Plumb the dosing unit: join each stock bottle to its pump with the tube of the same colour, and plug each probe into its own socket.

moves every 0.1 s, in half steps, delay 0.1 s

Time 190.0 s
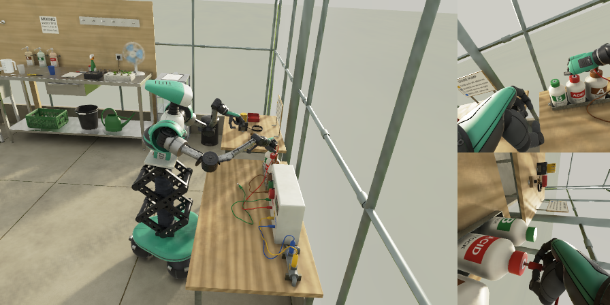C527 R588725711577563499504498600000t513537603i518560607m506546561r490543555l478542551e484711645 L525705757526593474405519474014t518474606i517433608m507457574r490460566l478461559e475731814

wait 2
R510554495
R507558495
R505560494
R504560493
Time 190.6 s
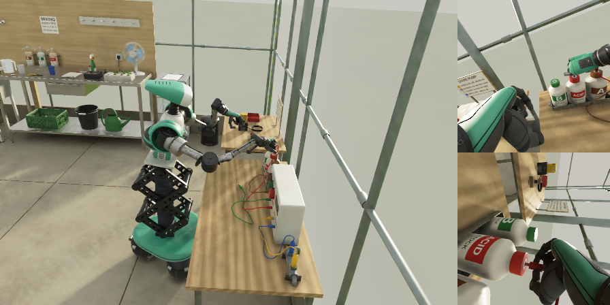C527 R588726711578563499504498600000t512538603i518560607m506546561r490543555l478542551e484711645 L525705757526593474405519474014t518474606i517433608m507457574r490460566l478461559e475731814

hold
hold
hold
R507530495
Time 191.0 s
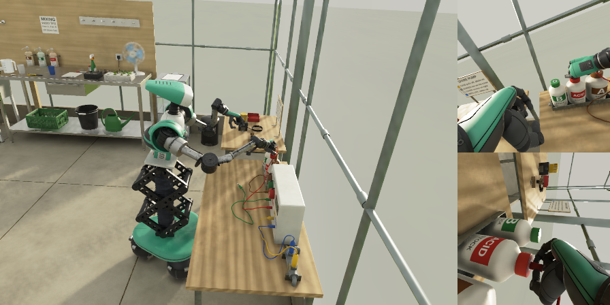C527 R588728711577563498504498600000t512538603i518560607m506546561r490543555l478542551e483712644 L526705757526593474405519474014t518474606i517433608m507457574r490460566l478461559e475731814

R505520497
R504510498
R504502498
R501500498
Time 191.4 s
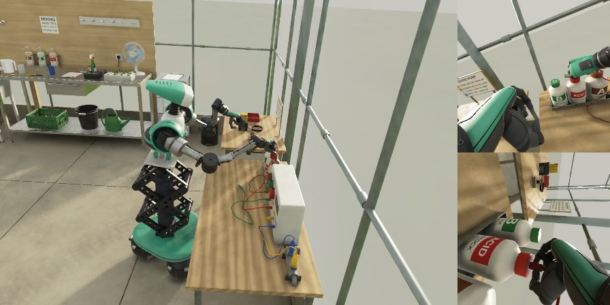C527 R588728711576564498504499600001t513537604i518560608m506546561r490543555l478542551e483712644 L526705757525593474405519474014t518474606i517433608m507457574r490460566l478461559e475731814

hold
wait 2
Rt508525483i507472478r500500501l500500501
Rt506513492i504484489m500498506r500499502l500500503
R501500498t504496500i500500498m500498510r500498506l501498506
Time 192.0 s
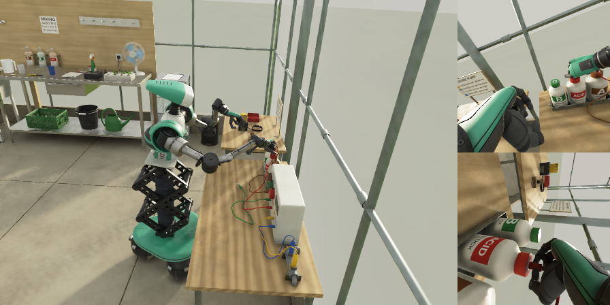C527 R587728711577564497504500600001t514537604i518560608m506545562r490543556l478542552e483711644 L526705757525593474405519474014t518474606i517433608m507457574r490460566l478461559e475731814

R498500499t503490503i499507500m500499508r500498509l501498507
R500500497t503489503i499508499m500499508r500499509l501498505
R498500499t501491502i499508500m500500505r500500507
R487494497502502504500t500497500i499503500m499500506r500500505l500500501
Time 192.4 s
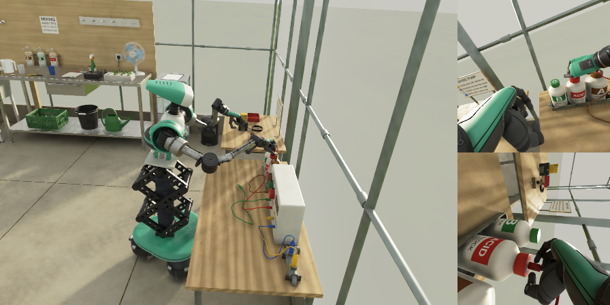C527 R587727711576565497504500600013t517527607i517567607m507543569r490540564l479539558e483711644 L526705757525593474405519474014t518474606i517433608m507457574r490460566l478461559e475731814

R471490494503506508500t500501499i500500501m499501506r500500504l500500501
R451494484511516515500m500500504
R434506472519526524500i500498500m500500501r500500499
R424526453528538535500m500500499e456516438
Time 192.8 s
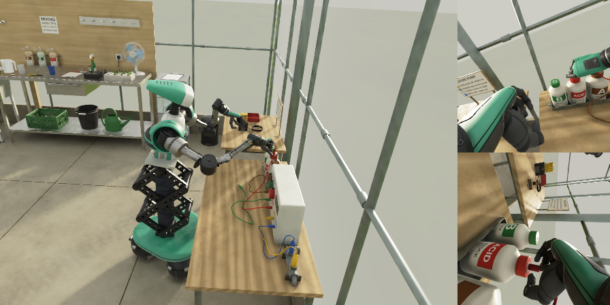C527 R578727707569572495514494599014t518527606i517568608m506544576r490540568l479539559e479713637 L527705757525593474405518474014t518474606i517433608m507457574r490460566l478461559e475731814

R420542439536548544500r500500498e446518435
R418558429541554551500
R418564427542556552500r500500499
R418566424544558554500
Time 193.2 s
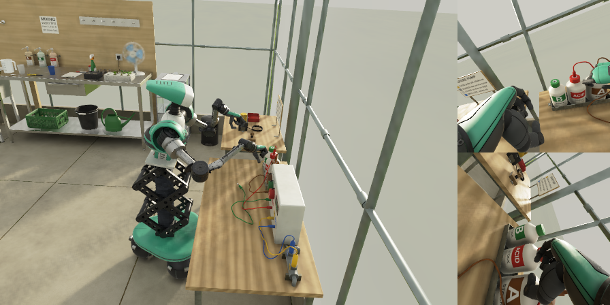C527 R563735696545589495546481587013t518527606i517567608m506544574r490540567l479539559e471715627 L527705757525593474405518474014t518474606i517433608m507457574r490460566l478461559e475731814

R418568424542558555500
R416568422542558555500
R418570424542556552500
R424568432540552548500
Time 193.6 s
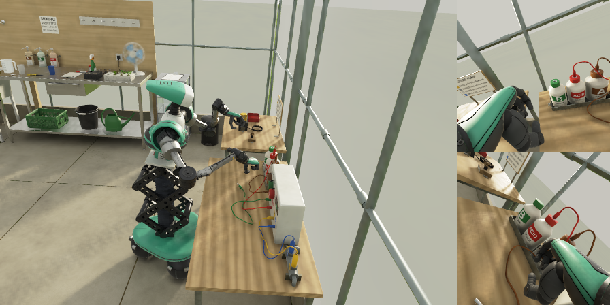C527 R543751680508599515585485550013t518527606i517567608m506544574r490540566l479539559e450718612 L527705757525593474405518474014t518474606i517433608m507457574r490460566l478461559e475731814

R433564443534544543500
R450552460525534532500
R467540474516522522500
R482526490508512512500
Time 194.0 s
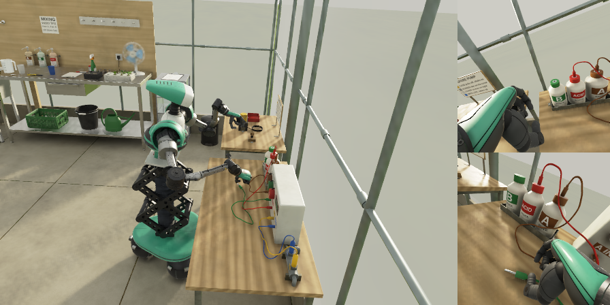C527 R531761671492594533597499526013t518527606i517567608m506544574r490540566l479539559e439715606 L526705757525593474405518474014t518474606i517433608m507457574r490460566l478461559e475731814

R493514496
R497506500
hold
hold
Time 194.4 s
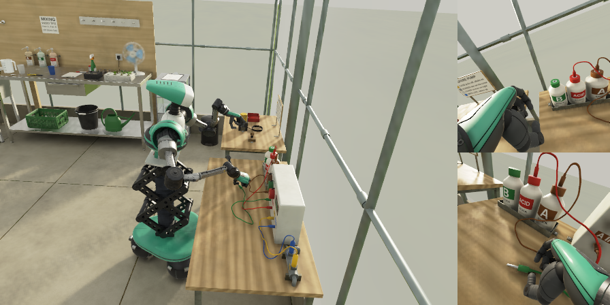C527 R530763671491593534597501524013t518527606i517567608m506544574r490540566l479539559e438715606 L527705757525593474405518474014t518474606i517433608m507457574r490460566l478461559e475731814

hold
R503504503500494500500t500502499i500498499
R503512505500490500500t500509497i501492497m500500498r500500498l500500499
R506528511501482498500t500503499i501497499m500500499r500500499l501500500
R507540514501478498500t501509497i502491497m500500498r500500498l501500498
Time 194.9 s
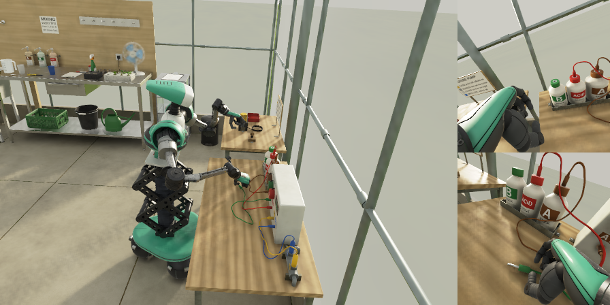C527 R531766672489593534595501530005t518533604i518562606m506544573r490540565l479539559e440717607 L526705757525593474405518474014t518474606i517433608m507457574r490460566l478461559e475731814

R505544515501482498500t500496502i499503502m500500501r500500501l500500501
R501540514498490499500
R496530510m500500502
R498518506
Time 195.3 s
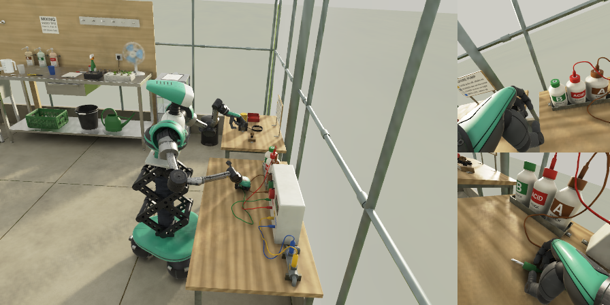C527 R531773675486593533592500538009t518530606i518564608m506543574r490540566l478539559e442721610 L527705757525593474405518474014t518474606i517433608m507457574r490460566l478461559e475731814

hold
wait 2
Rt500502501i500497500
Rt500505500i501495500
R500502500
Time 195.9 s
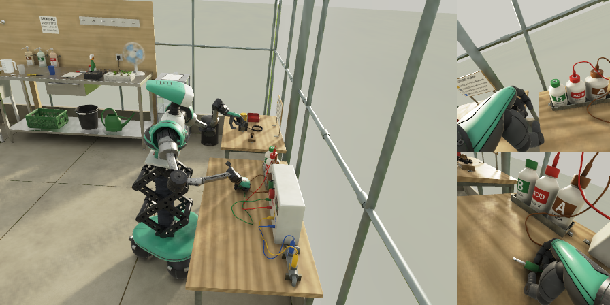C527 R531774675486594533592500538010t518529606i518564608m506543574r490540566l478539560e442722610 L526705757525593474405518474014t518474606i517433608m507457574r490460566l478461559e475731814

Ri501495500
Ri500495500
Rt500503498i501494497m500500499l501500499
Rt501516491i503484489m500500497r500500498l501500498
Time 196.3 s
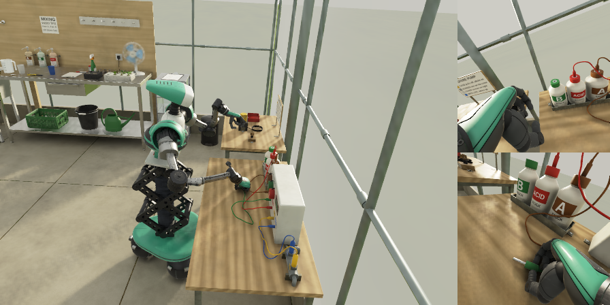C527 R531774675486594533592500538004t518533606i518560608m506543574r490540566l478539560e442722610 L526705757525593474405518474014t518474606i517433608m507457574r490460566l478461559e475731814

R498502499t504527482i506476480r500500497l501500497
R498498499t503523485i504479484m500500497
R500492500t503521488i504481488m500500497r500500497l501500497e501490496
R502478504500498497500t502517492i503484492m500500497r500500497
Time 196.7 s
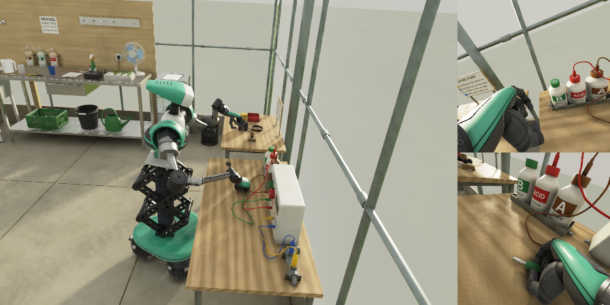C527 R531775675486594533592500538001t518535605i519557606m506543571r490540563l479539557e442722610 L526705757525593474405518474014t518474606i517433608m507457574r490460566l478461559e475731814

R506464508498496496500t501513494i502486494m500500497l500500498
R514448520494492489500i503486492m500500497r500500497l500500498
R527436533486488480500
R541428554476480469500t502514492m500500497r500501497l500501498
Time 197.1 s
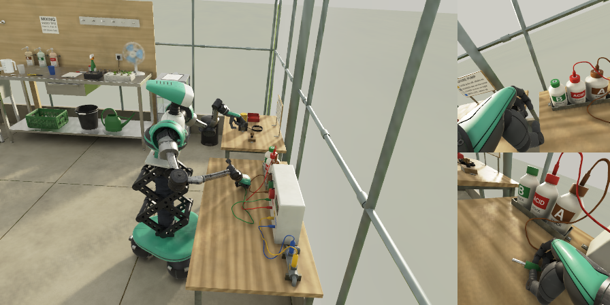C527 R533767677490595529591497542001t517535606i519558608m506544567r491540560l479539554e445720611 L526705757525593474405518474014t518474606i517433608m507457574r490460566l478461559e475731814

R552426569471474460500
R561424579468470454500
R566424583467468450500t503517490i504482488m500501498r499501499l500501499
R567426584464466447500t503520488i505480486r499501499
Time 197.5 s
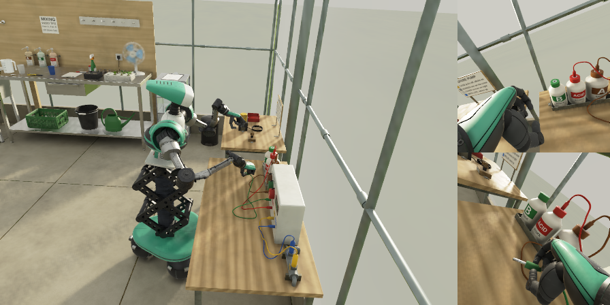C527 R545752690513599510579483559001t518535605i518558608m506544564r491541558l479540552e458721619 L527705757525593474405518474014t518474606i517433608m507457574r490460566l478461559e475731814

R566428586464466447500t503523485i505477483l500501499
R567428584464466447500t503526483i506475481r500501499l500501499
R567428584464466447500t504528480i507474478
R568430583464466447500t504529478i507473476r500502499
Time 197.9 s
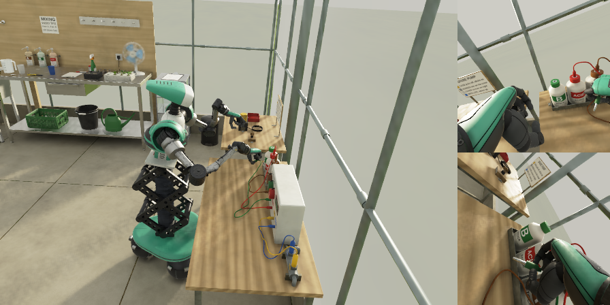C527 R560738707547588494554477581001t518535605i519558607m506545563r490542557l478542551e472719631 L527705757525593474405518474014t518474606i517433608m507457574r490460566l478461559e475731814

R567432582465466446500
R567434582466466447500e551464557
R567436579465468449500e547458556
R565442572468470451500
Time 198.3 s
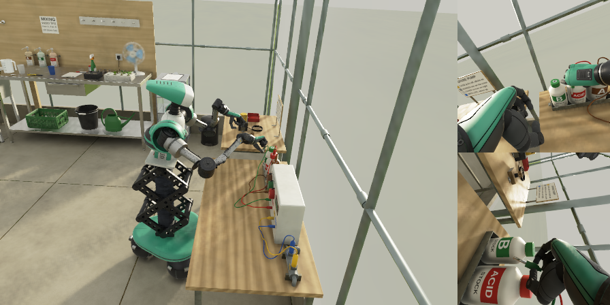C527 R573725721573567490529482594000t518536605i518559607m506545563r490543556l478542551e480715640 L527705757525593474405518474014t518474606i517433608m507457574r490460566l478461559e475731814

R560452562471472457500
R550468546479478469500
R538484530486486477500
R525500514492492488500
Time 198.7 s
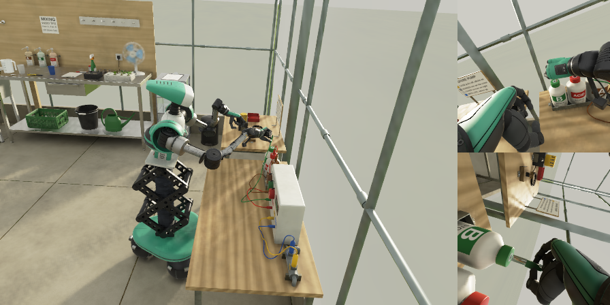C527 R585714734591541494508497600000t518537605i518559607m506545563r490543556l478542551e487707651 L527705757525593474405518474014t518474606i517433608m507457574r490460566l478461559e475731814

R516506506497496495500t504524483i507474480m500501499r500500499
R508508499t503520487i506476484m500501498r500501498l500501498
R503506500t502517490i504480487m500501497
Rt501513493i503483490
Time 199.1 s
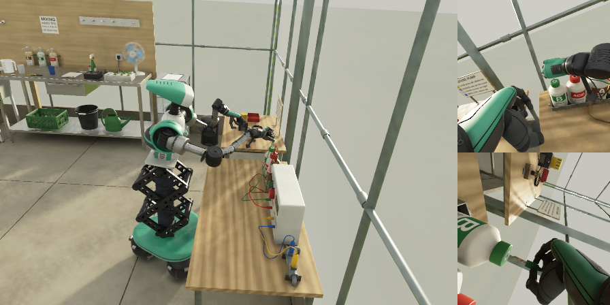C527 R589714736593536496504500600001t519536605i518558607m506546562r490544555l478543550e488706654 L527705757525593474405518474014t518474606i517433608m507457574r490460566l478461559e475731814

R500500500t501512494i503485491m501500500
Rt501513493m500500502r500500501l500499501
hold
hold
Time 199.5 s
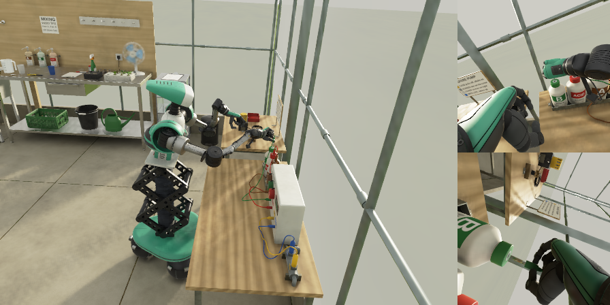C527 R590715736593536496504500600002t519535605i519558608m507546561r490544554l478543549e488706654 L527705757525593474405518474014t518474606i517433608m507457574r490460566l478461559e475731814

R500502500
R499506502
R499510502
R499510502
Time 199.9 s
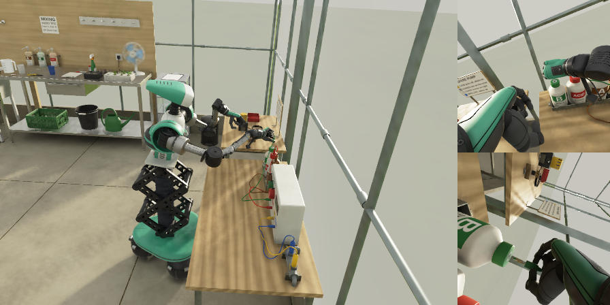C527 R590716737593536496504500600002t519535605i519558608m506546562r490544555l478542550e488707654 L527705757525593474405518474014t518474606i517433608m507457574r490460566l478461559e475731814

R500510500
R498510499
R498512499
R497512497
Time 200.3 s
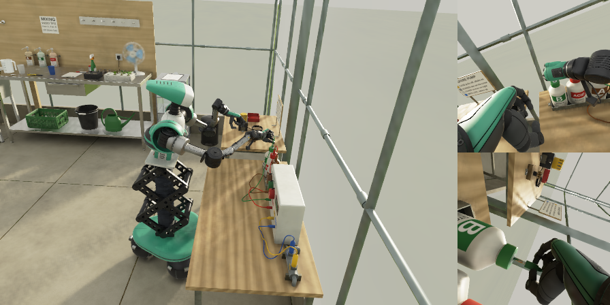C527 R589718736593536496504500600002t519535605i519558608m506546562r490544555l478542550e488708654 L527705757525593474405518474014t518474606i517433608m507457574r490460566l478461559e475731814

R498512499
R498510499
R500510500
R500512500l501500501
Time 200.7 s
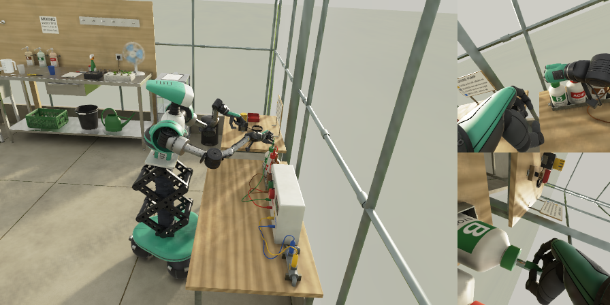C527 R589720736593536496504500600002t518535605i519558608m506546562r490544555l478542550e487709654 L526705757525593474405518474014t518474606i517433608m507457574r490460566l478461559e475731814

R500500500t502516491i503482488m500499501
Rt503519489i504479485
hold
Ri504480486
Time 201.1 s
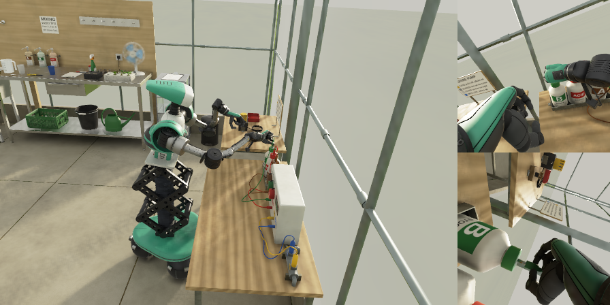C527 R589720736593536496504500600001t518535605i519558607m506545563r490544555l478542551e487709654 L527706757525593474405518474014t518474606i517433608m507457574r490460566l478461559e475731814

hold
hold
hold
R503502500501500511500t501515493i503484490m500501499l500500499
R504504501502500525500t501513494i503485491
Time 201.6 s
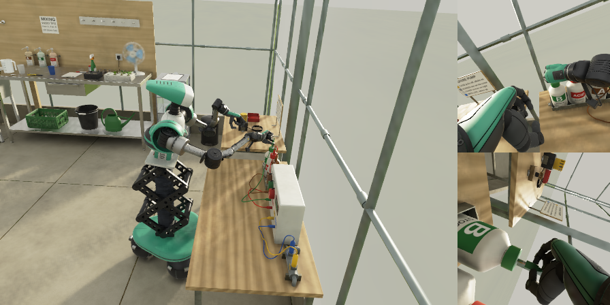C527 R589720736593536496504500600001t518535605i519558607m506545563r490544555l478542551e487709654 L526705757525593474405518474014t518474606i517433608m507457574r490460566l478461559e475731814

R506508500501500533500
R507512498500500534500t502515492i503484489l500500501
R507516498500500534500t503519490i504481487m500499500
R506520500501500533500t504521488i505479485
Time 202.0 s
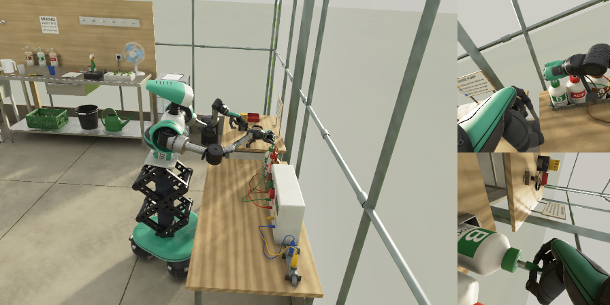C527 R589721736585553497504500600002t518535605i518558607m506546562r490544555l478542550e490703657 L526705757525593474405519474014t518474606i517433608m507457574r490460566l478461559e475731814

R504526498502500523500t504524485i505477482
R504530498t505527482i506475479
R503534497t505530478i507472477
R505538497497500503500t506530478
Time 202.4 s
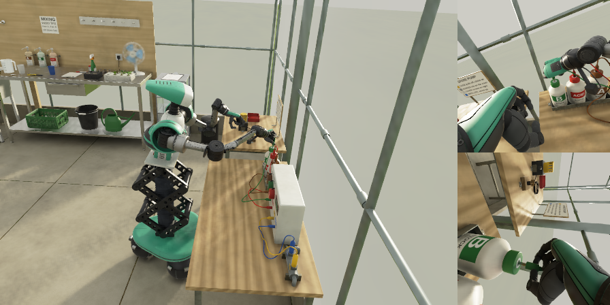C527 R589722736576564498504499600001t516535605i518558607m506545562r490544555l478542551e491700661 L526705757525593474405519474014t518474606i517433608m507457574r490460566l478461559e475731814

R505534497
R507534498
R507538498
R507542498
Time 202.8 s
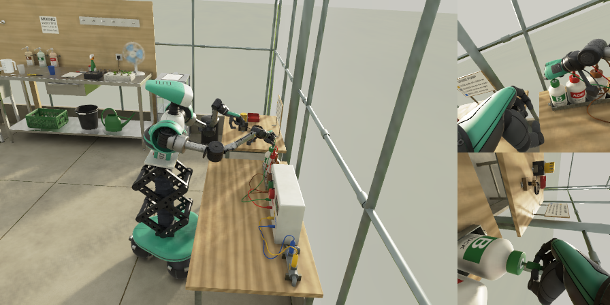C527 R589724736576564498504498600000t515537604i518559607m506545562r490544555l478542551e491702660 L526705756526593474405519474014t518474606i517433608m507457574r490460566l478461559e475731814

R507546498
R508548497
R508552497
R510554498
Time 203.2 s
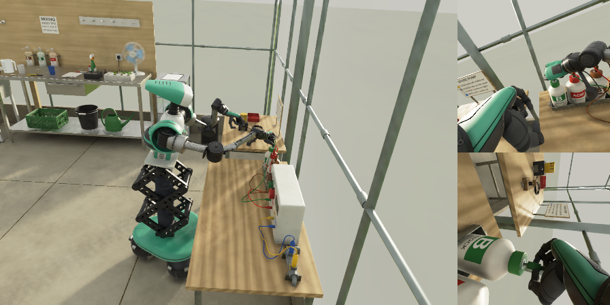C527 R589726736576564499504498600000t514537604i518559607m506546561r490544555l478542551e490703660 L525705756526593474405519474014t518474606i517433608m507457574r490460566l478461559e475731814

R510540498
hold
hold
hold
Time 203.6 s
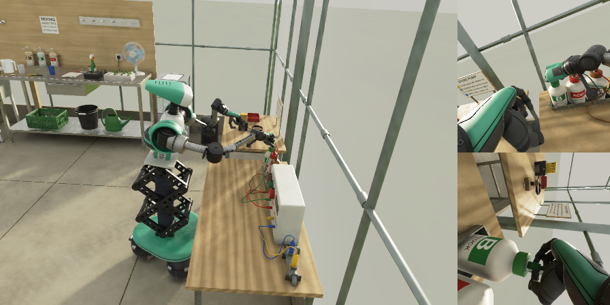C527 R589727736577564499503498600000t514537604i518559607m506546561r490544555l478542551e490703660 L525705756526593474405519474014t518474606i517433608m507457574r490460566l478461559e475731814

R508526497
R507516498
R506506500
R503498500
R503496500
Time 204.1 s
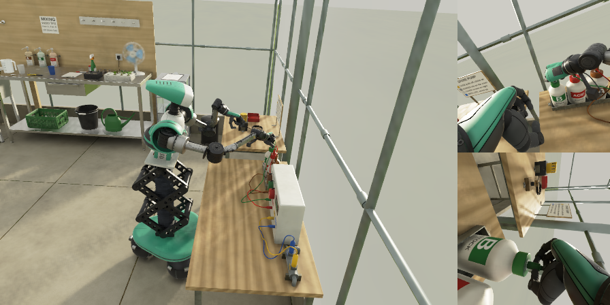C527 R589727736576565498504499600000t515537604i518559607m506545561r490544555l478542551e490703660 L526705757525593474405519474014t518474606i517433608m507457574r490460566l478461559e475731814

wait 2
Rt506528480m500500501r500499501
R502496501t505521488i505477485m500499503l501499502
R500496500t503505498i502493496m500499507r500498506
R500496500t502492502i499506500m500499511r500496507l501497507
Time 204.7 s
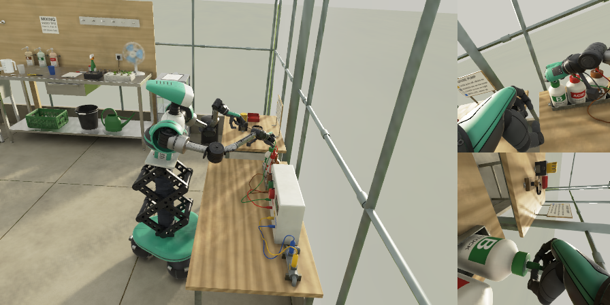C527 R589726736576565498504499600000t516536605i519559608m506544564r490543557l478541552e490702660 L526705757525593474405518474014t518474606i517433608m507457574r490460566l478461559e475731814

R498496499t501490502i498509500m500500510r500498509l500498504
R494494500t501489502i498509500m500500508
R482488500t500495500i499505500m500501507r499501506l500500502
R463480503i500501500l501499502e495490469
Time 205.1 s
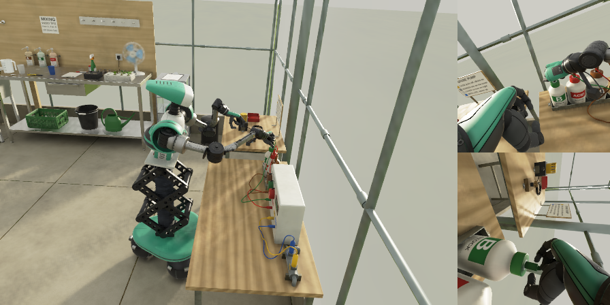C527 R587725736576565497504500600016t517525607i517568608m506543574r490540566l478539557e490702658 L526705757525593474405518474014t518474606i517433608m507457574r490460566l478461559e475731814

R434474503t500502499i500499500m500501502l501500502
R410474504m500500499r500500499l501500502
R390482505t500501500i500499500m500500498
R384488506
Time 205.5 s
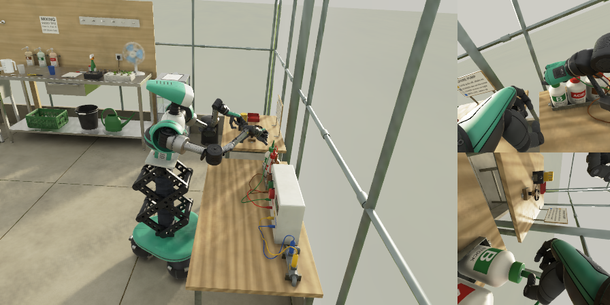C527 R574720737576565497504500600014t517527606i517568608m506544576r490541568l479539559e488701651 L527705757525593474405518474014t518474606i517433608m507457574r490460566l478461559e475731814

R394494506r500500499
R415496503
R443498501
R467500501
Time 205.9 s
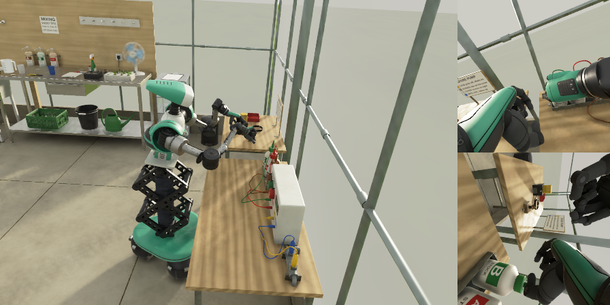C527 R555719738576565497504500600014t517527606i517567608m506544575r490540567l479539560e484703642 L526705757525593474405518474014t518474606i517433608m507457574r490460566l478461559e475731814

hold
hold
hold
hold
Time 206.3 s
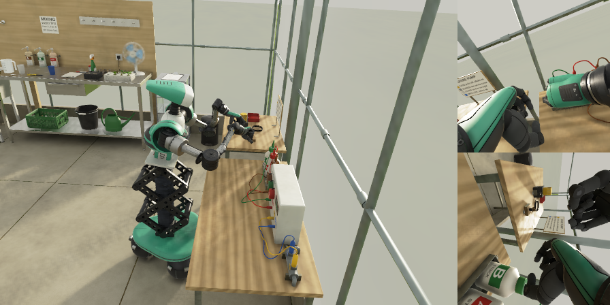C527 R552719738576565497504500600014t517527606i517567608m506544575r490540567l479539560e484704640 L527705757525593474405518474014t518474606i517433608m507457574r490460566l478461559e475731814

hold
hold
hold
hold
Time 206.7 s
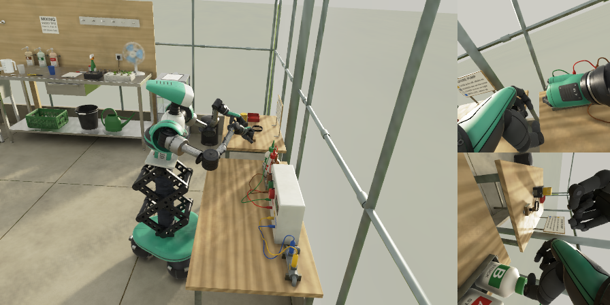C527 R552719738576565497504500600014t517527606i517567608m506544575r490540567l479539560e484704640 L527705757525593474405518474014t518474606i517433608m507457574r490460566l478461559e475731814

hold
hold
hold
hold
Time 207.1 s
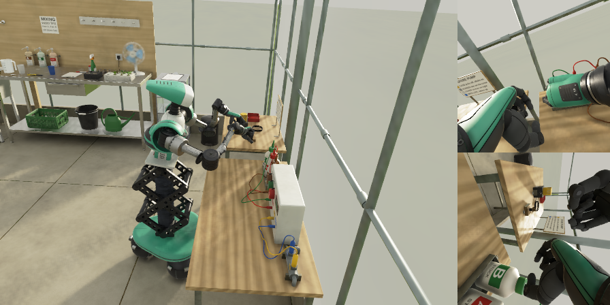C527 R552719738576565497504500600014t517527606i517567608m506544575r490540567l479539560e484704640 L527705757525593474405518474014t518474606i517433608m507457574r490460566l478461559e475731814

done
